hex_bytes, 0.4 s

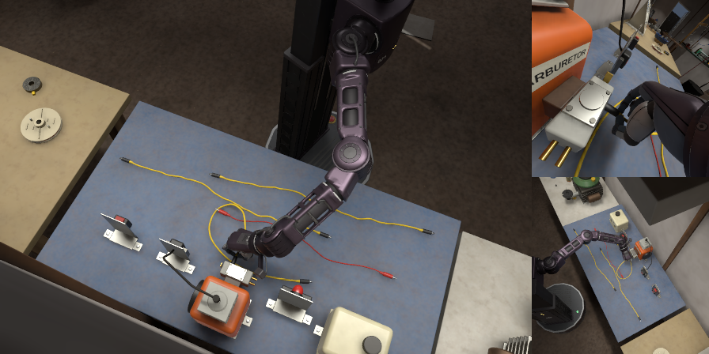R -55 1147 288, -8 99 -14, -90 -1 44, 0, tips 13 32 89, 16 48 92, 6 36 56, -8 34 49, -18 34 45. Base. Camera 1197, 2 91 42, 100 -2 0

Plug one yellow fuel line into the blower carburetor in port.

8008008007FD7FA800E057FE7BC8077F08428097FA7FB82A802802820800800814800800800
